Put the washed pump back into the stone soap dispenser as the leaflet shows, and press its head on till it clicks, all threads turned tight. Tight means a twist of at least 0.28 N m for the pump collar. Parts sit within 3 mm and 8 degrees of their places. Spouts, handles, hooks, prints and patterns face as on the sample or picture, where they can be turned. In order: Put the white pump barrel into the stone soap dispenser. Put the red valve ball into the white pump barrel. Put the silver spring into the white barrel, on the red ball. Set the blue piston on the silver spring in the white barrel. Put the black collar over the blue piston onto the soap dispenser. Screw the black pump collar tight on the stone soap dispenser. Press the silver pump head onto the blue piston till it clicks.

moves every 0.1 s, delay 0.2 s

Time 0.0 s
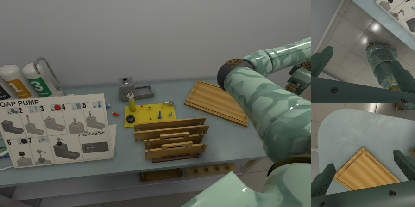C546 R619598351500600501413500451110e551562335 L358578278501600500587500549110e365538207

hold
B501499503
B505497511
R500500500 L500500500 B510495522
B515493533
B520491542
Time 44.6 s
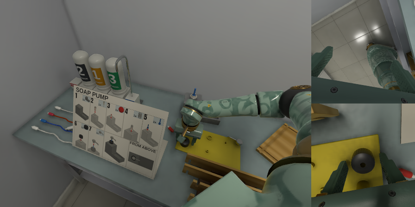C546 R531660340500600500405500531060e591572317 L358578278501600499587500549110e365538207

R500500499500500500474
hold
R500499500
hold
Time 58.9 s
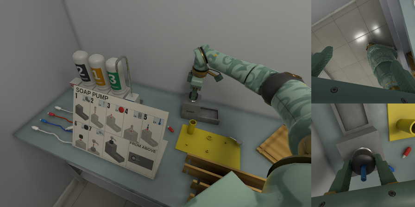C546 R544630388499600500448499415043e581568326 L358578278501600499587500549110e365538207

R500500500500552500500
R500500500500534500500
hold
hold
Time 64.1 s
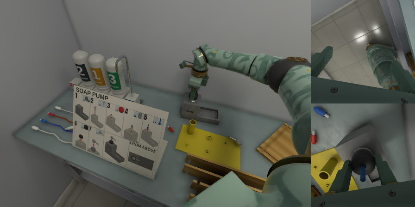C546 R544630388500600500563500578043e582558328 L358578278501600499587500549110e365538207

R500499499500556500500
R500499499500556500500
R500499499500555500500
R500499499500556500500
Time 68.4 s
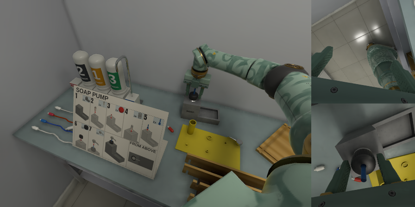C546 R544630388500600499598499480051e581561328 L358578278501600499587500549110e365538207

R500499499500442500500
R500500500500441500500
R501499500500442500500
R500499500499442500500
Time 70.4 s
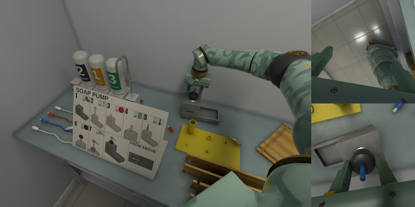C546 R544630388500600500410500544043e581555329 L358578278501600499587500549110e365538207

R500508499500555500500
R500510499500555500500e500512497
R500511499500555500500
R500512499500556500500
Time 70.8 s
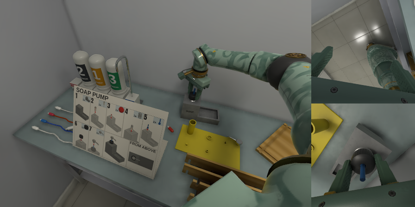C546 R544630388500600500465500594043e581557330 L358578278501600500587500549110e365538208

R500512499501555500500
R500512500501556500500
R500512500500555500500
R500512500500555500500
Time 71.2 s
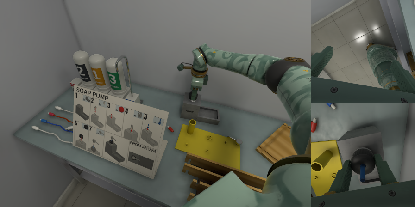C546 R544630388500600500542500591043e581559329 L358578278501600500587500549110e365538208

R500511500500543500500
R500511500500523500500
hold
hold
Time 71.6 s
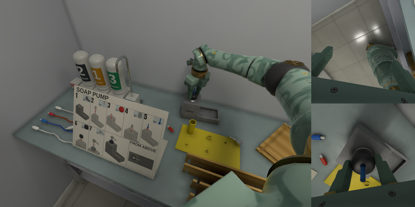C546 R544630389500600500587500549043e581560329 L358578278501600500587500549110e365538208

hold
R500511500500516500500
R500511500500531500500
R500511500500538500500
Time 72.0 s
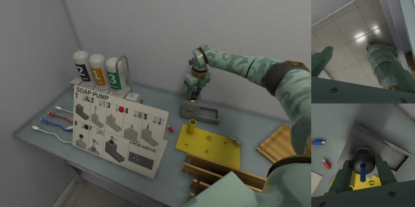C546 R544630388500600500591500542043e581560329 L358578278501600500587500549110e365538208

R500511500500536500500
R500511500500524500500
hold
R500511500499502500500
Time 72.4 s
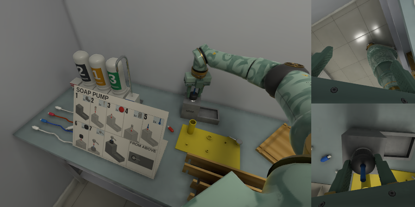C546 R544630388500600500600500493043e581562328 L358578278501600500587500549110e365538208

hold
hold
R500511500499515500500
R501511500499531500500
R501511500499539500500
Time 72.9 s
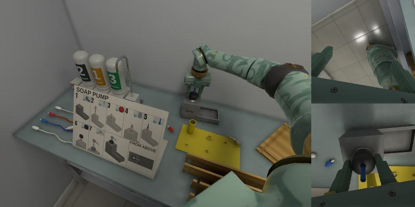C546 R544630388500600500599500487043e581562328 L358578278501600500587500549110e365538208

R501511500499537500500
R501511500499524500500
hold
hold
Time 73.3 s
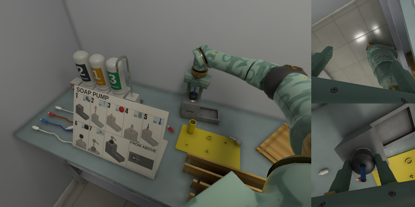C546 R544630388500600500580500441043e581563328 L358578278501600500587500549110e365538208

hold
R501511500500516500500
R501511500500531500500
R501511500500538500500
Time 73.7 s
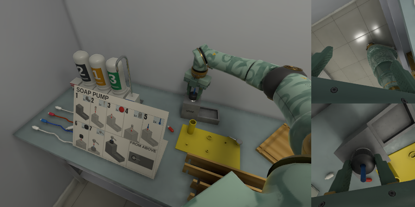C546 R544630388500600500577500437043e581563328 L358578278501600500587500549110e365538208

R501511500500537500500
R501511500500524500500
R501511500500510500500
hold
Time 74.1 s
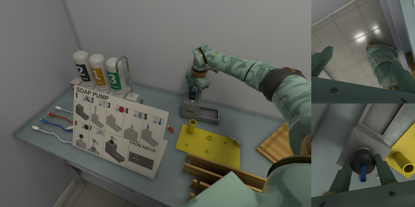C546 R543630388500600500537500407043e580565328 L358578278501600500587500549110e365538208

hold
R501511500500516500500
R501511500500531500500
R501511500500539501500
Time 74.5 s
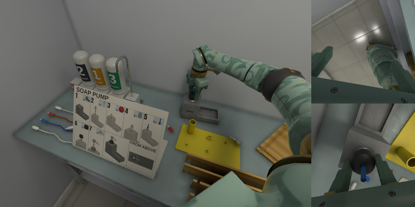C546 R543630388500600500532500405043e580565328 L358578278501600500587500549110e365538208

R501511499500537501500
R501511499500524500500
hold
hold
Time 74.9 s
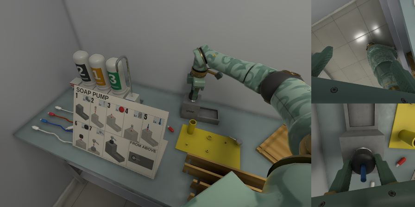C546 R543630388499600500487500401043e580566327 L358578278501600500587500549110e365538208

hold
R501511499500516500500
R501511499500531500500
R501511499500539500500
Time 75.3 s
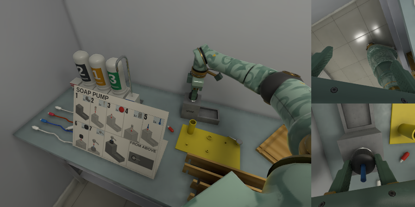C546 R543630388499600500477499403043e580567327 L358578278501600500587500549110e365538208

R501511499500537500500
R501511499499524499500
hold
hold
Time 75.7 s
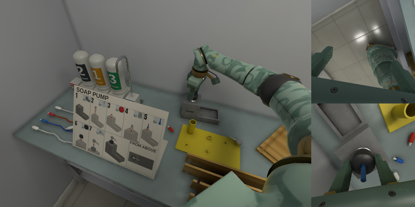C546 R543630388499600500433499426043e580568326 L358578278501600500587500549110e365538208

hold
R501505499
R501500499500501500510
R501499499500501500508
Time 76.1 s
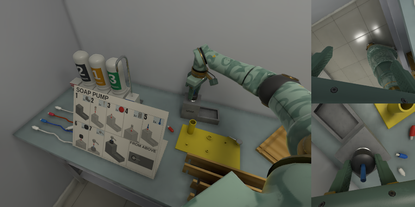C546 R543630388499600500431499428043e580568326 L358578278501600500587500549110e365538207

hold
hold
R500500499500497500500
R500500500500480500500
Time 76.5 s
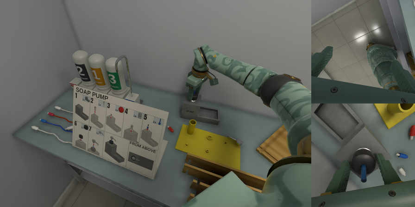C546 R544630388499600500430499429051e581568326 L358578278501600500587500549110e365538207

R500500500500462500500
R500499500500452500500
R500500500500450500500
R500500500500450499500
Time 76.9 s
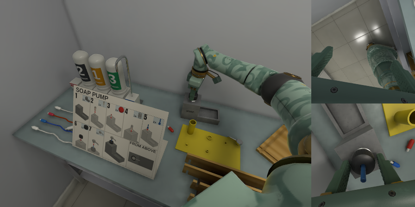C546 R543630388499600500468499405051e581566326 L358578278501600500587500549110e365538207

R500500500500450499500
R500500499500450500500
R500500499500452500500
R500500500500461500500
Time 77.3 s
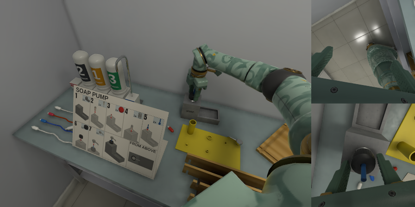C546 R543630388500600499530499405051e581564327 L358578278501600499587500549110e365538207

R500500500500472500479
R500500500500485500500
hold
hold
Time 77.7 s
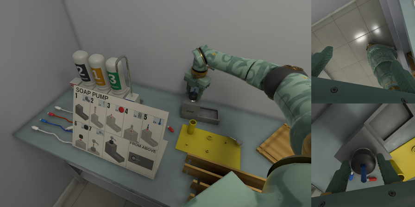C546 R543631388500600500573500432051e581563327 L358578278501600499587500549110e365538207

hold
hold
R500500500500503500500
R500505500500515500500
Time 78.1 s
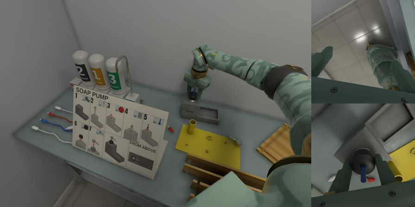C546 R543630388500600499574500432043e581563327 L358578278501600500587500549110e365538207

R500510499500530500500
R500511499500538500500e496513497
R500511499500538501500
R501511499499524501500
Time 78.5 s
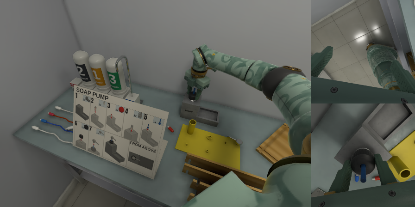C546 R543631389500600500546500411043e580565328 L358578278501600500587500549110e365538208

hold
hold
hold
R501506499
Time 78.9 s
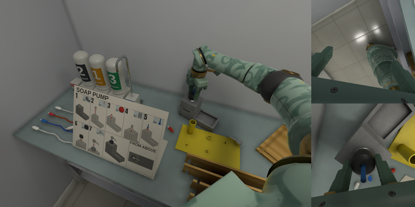C546 R543631389499600500528500404043e580566327 L358578278501600500587500549110e365538208

R500501499
R500500499
hold
hold
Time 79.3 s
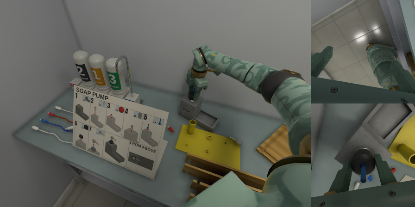C546 R543631388499600500527500404043e580566326 L358578278501600499587500549110e365538207

hold
hold
R500500499499501499510
R500500499499501499508
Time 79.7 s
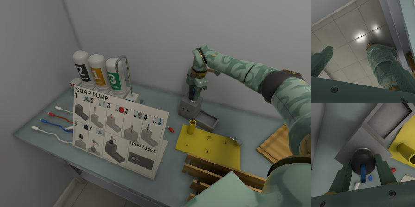C546 R543631388499600500527500404043e580566327 L358578278501600500587500549110e365538207

hold
R501500500500500500500
R501498500
R501492500
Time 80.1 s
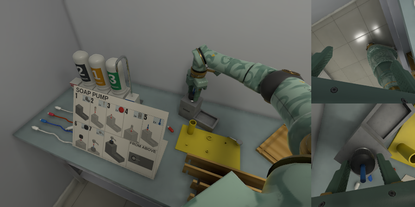C546 R543631388500600499527499404051e580566327 L358578278501600499587500549110e365538207

R500485500
R501479500500502500500
R505477499500504500493
R517483498500510500500
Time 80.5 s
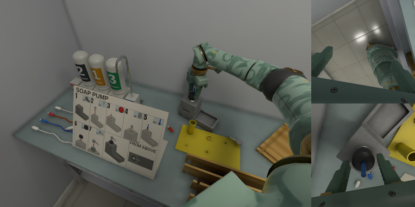C546 R543627388500600500526500404051e581564327 L358578278501600499587500549110e365538207

R531494494500516500500
R541505486500518500500
R545510477500518500500
R545514469500517500500
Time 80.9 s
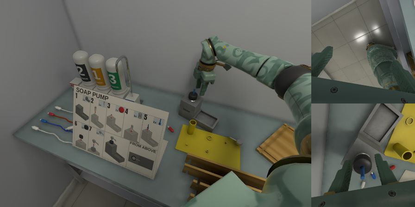C546 R554622385500600500507500400044e590561323 L358578278501600499587500549110e365538207

R543516464500516500500
R539517462500514500500
R536518460500513500500
R534519458499513501500
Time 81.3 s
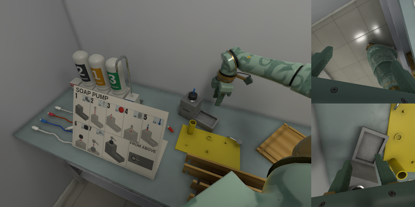C546 R572629372500600500483500401044e606555311 L358578278501600500587500549110e365538207

R532520456499513501500
R529522456500512500500
R527524457500511500500
R523527460500511500500
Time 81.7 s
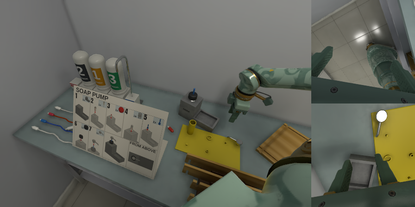C546 R584636356500600500467500405044e614545303 L358578278501600500587500549110e365538207

R519528466500510500500
R511525478499506501500
R505519490500503500500
R501510497500501500500
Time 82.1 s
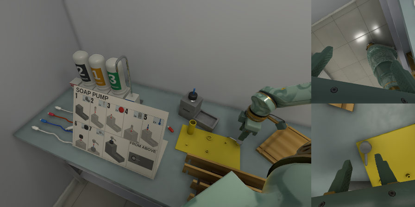C546 R593648341500600500454500411044e616537300 L358578278501600500587500549110e365538207

R500503499
hold
hold
R500505500
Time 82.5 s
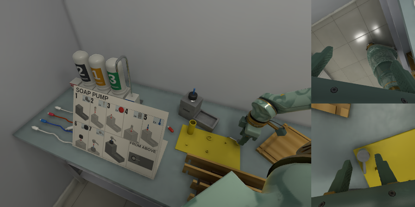C546 R593652339500600500452500412044e616540300 L358578278501600500587500549110e365538207

R499510500
R499515500
R500517499
R500514499
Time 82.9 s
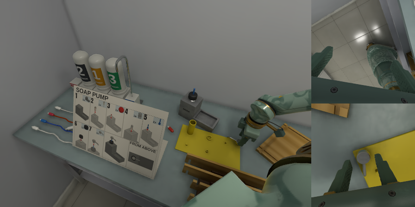C546 R593655339500600500452500412044e616543301 L358578278501600500587500549110e365538207

R500509499
hold
hold
hold
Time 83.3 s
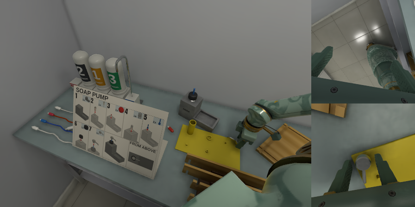C546 R593660339500600500452500412044e615547301 L358578278501600499587500549110e365538207

R500500500500500500472
hold
hold
hold
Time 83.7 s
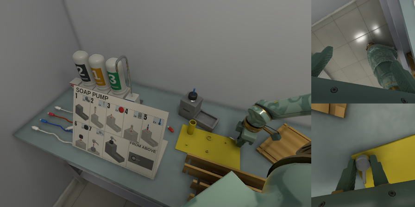C546 R593660339500600500452500412026e615547301 L358578278501600499587500549110e365538207

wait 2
R500493500
R499486500500498500500
R495475504500491500500
R490467508500481500500
R480462516500470500500
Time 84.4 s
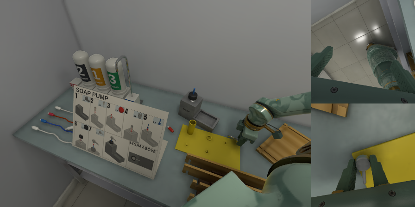C546 R592654340500600500457500410026e615543301 L358578278501600499587500549110e365538207

R471461523499462500500
R465463528499458499500
R463465530500456500500
R462467532500455500500
